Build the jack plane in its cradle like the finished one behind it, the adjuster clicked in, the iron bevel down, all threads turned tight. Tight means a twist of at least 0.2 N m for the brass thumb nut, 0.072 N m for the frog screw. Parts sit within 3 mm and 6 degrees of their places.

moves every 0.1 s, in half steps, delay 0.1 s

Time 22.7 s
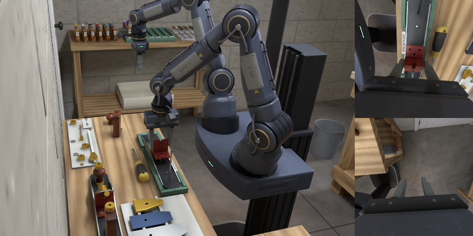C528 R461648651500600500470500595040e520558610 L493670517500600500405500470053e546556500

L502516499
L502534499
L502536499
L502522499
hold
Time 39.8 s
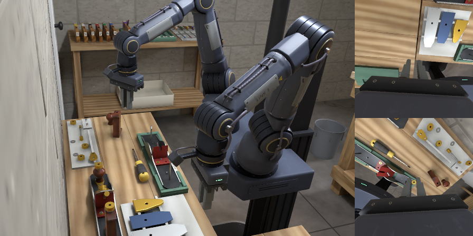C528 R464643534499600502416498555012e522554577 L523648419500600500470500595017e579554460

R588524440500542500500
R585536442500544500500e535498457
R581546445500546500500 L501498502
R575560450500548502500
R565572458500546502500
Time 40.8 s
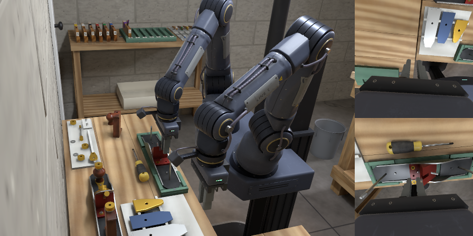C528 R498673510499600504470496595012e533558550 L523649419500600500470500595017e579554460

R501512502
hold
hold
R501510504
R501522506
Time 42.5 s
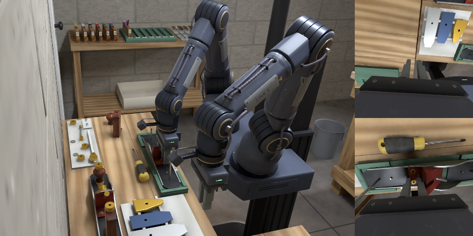C528 R498682510499600503470497595016e530561545 L523649419500600500470500595017e579554460

hold
R503502503
R501502502500500500497
hold
R501502502500500500497
hold
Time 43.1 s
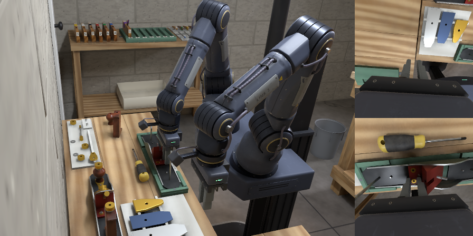C528 R499682510499600503470497595016e531561545 L523648419500600500470500595017e579554460

R501502504500500500497
hold
R501502504500500500497
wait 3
R500500502
R498500501
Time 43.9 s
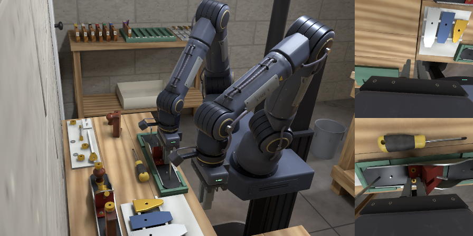C528 R499682510499600503469497595012e531561545 L523648419500600500470500595017e579554460

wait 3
R501500504500500500505
hold
hold
R501500502
hold
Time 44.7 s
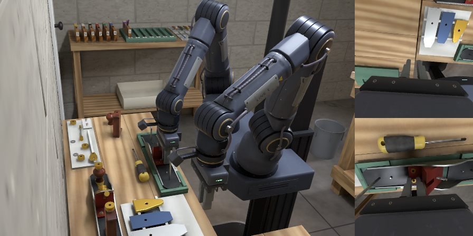C528 R498682510499600503469497595014e530561545 L523649419500600500470500595017e579554460

hold
R502486500
R502462500
R500438500
R500428500e528478537
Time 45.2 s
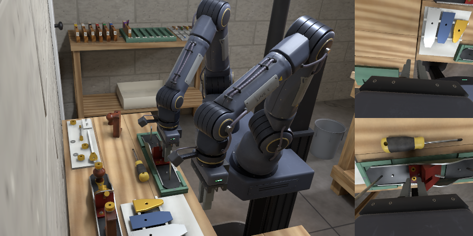C528 R499677510499600503470497595017e531560547 L523649419500600500470500595017e579554460

R488428509
R465434529
R439448549
R424464562
R414476570
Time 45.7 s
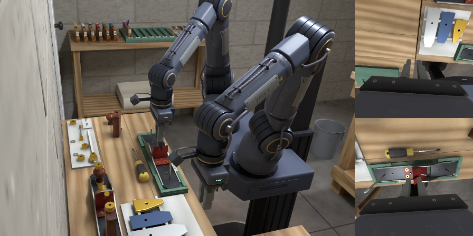C528 R490661516499600503469497595017e533555559 L523648419500600500470500595017e579554460

R411484572498500500500
R411490572
R411492572
R412496570
R409500571
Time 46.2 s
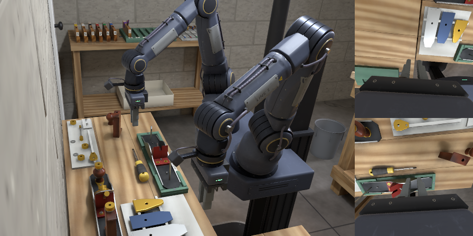C528 R466658534500600502469498595017e523555568 L523648419500600500470500595017e579554460

R411504572
R411506572
R411510572
R411514572498500501500e439530504
R412518570
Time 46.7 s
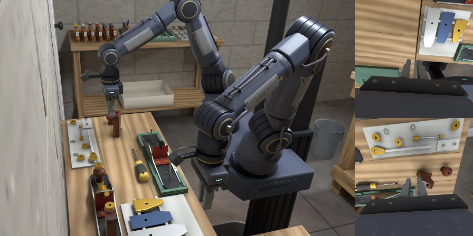C528 R443659552500600502469498595017e509560571 L523648419500600500470500595017e579554460

R412522568
R419532565500500500500
R421542564
R437548551
R459552534498502501500
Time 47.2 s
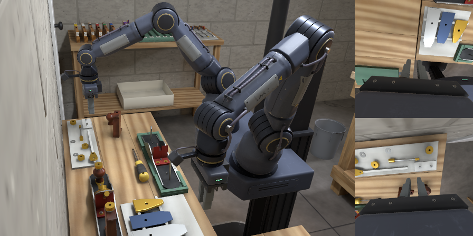C528 R420668569500600501469499595017e492571573 L523648419500600500470500595017e579554460

R480540516
R494518507
hold
hold
hold
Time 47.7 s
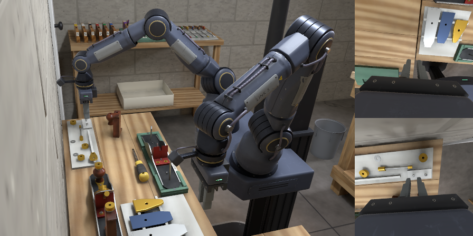C528 R416675572500600500470500595017e485578575 L523648419500600500470500595017e580554460

R500514500
R500530500
R502534500
R502528500
R502522500
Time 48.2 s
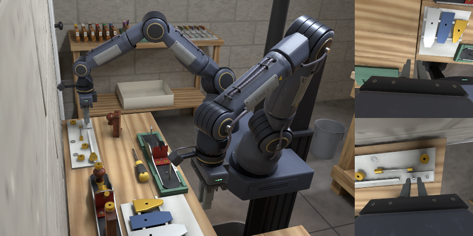C528 R416680572500600500470500595017e483580574 L523648419500600500470500595017e579554460

R502518500
R502510500
hold
hold
R500498502500498500494
hold
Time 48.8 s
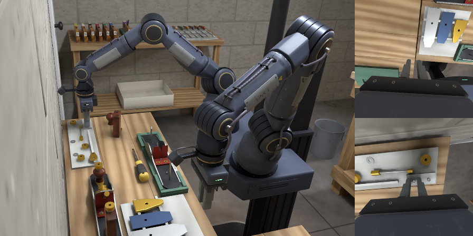C528 R416684572500600500470500595017e482581574 L523648419500600500470500595017e579554460

R502498500500500500500
R502498500500500500496
R502498500500500500497
R501498502500500500497
hold
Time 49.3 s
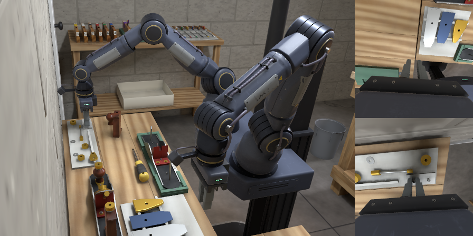C528 R416683572500600500470500595008e482582574 L523648419500600500470500595017e579554460

hold
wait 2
R502472500
R502442499
R510414494
R522402487
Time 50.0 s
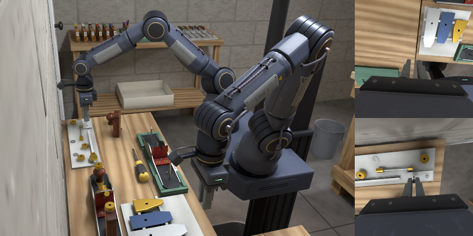C528 R416676571500600500470500595008e484579575 L523648419500600500470500595017e579554460

R536398476
R549408464e560450491
R562418453
R572432447
R582442441
